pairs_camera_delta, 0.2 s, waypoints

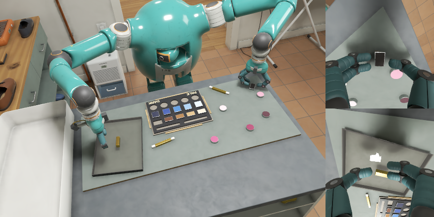R -226 120 994, 10 67 74, -37 -66 65, 27, tips 0 -23 129, 12 21 130, -12 22 130. L 416 -108 1197, 10 67 74, 89 26 -36, 33, tips 0 26 130, 12 -24 130, -12 -24 130. Base. Camera 877, -10 -67 -74

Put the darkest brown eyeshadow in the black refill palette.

R: position x=+0 y=+0 z=+0 rotation rx=+0.0 ry=+0.0 rz=+0.1 grip=-1 thumb thumb_x=+0 thumb_y=+1 thumb_z=+0 index index_x=+0 index_y=-1 index_z=+0 middle middle_x=+0 middle_y=+0 middle_z=+0 | L: position x=+2 y=+12 z=+10 rotation rx=-0.1 ry=+0.1 rz=+0.1 grip=-18 thumb thumb_x=+0 thumb_y=-12 thumb_z=+0 index index_x=+0 index_y=+12 index_z=+0 middle middle_x=+0 middle_y=+12 middle_z=+0 | base forward=+0 left=+0 turn_left=+0.0
